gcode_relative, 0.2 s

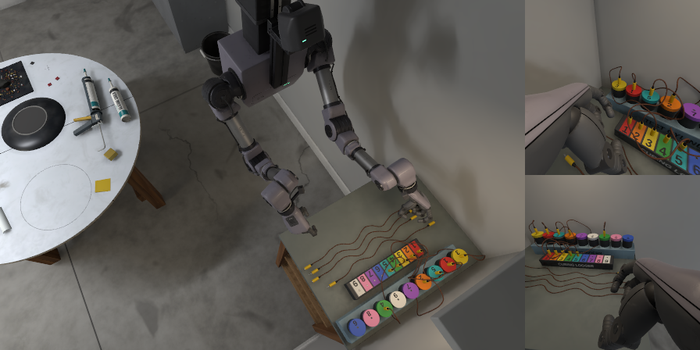R 584 -159 178, 6 54 -84, 97 -25 -9, 22, tips 16 21 108, 23 72 110, 5 43 75, -11 40 66, -27 37 60. L 784 165 182, 39 -39 -83, -67 -74 4, 22, tips 16 -21 109, 23 -72 110, 5 -44 74, -11 -40 66, -27 -37 59. Base. Camera 747 -468 1367, -33 20 -92, 53 85 -1

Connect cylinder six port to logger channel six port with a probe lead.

T1 G91 G1 X11.2 Y-7.3 Z-13.3 A-7.0 B0.9 C0.9 S36.0
T1 M100 (thumb) 0.0 -7.2 7.6
T1 M100 (index) 0.6 6.8 7.6
T2 G91 G1 X-8.3 Y9.7 Z-13.3 A6.6 B2.9 C-3.7 S36.0
T2 M100 (thumb) 0.0 6.8 7.1
T2 M100 (index) 0.6 -6.4 7.1
